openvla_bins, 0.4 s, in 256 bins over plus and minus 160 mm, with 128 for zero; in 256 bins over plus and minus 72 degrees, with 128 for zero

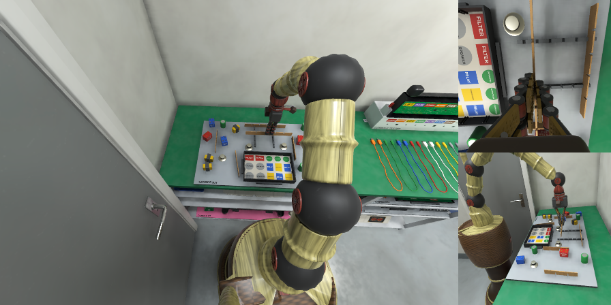R 219 -116 977, 1 53 85, 5 -85 53, 2. Base. Camera 1732, 0 -54 -84

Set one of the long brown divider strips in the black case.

125 203 92 127 130 127 0 128 128 128
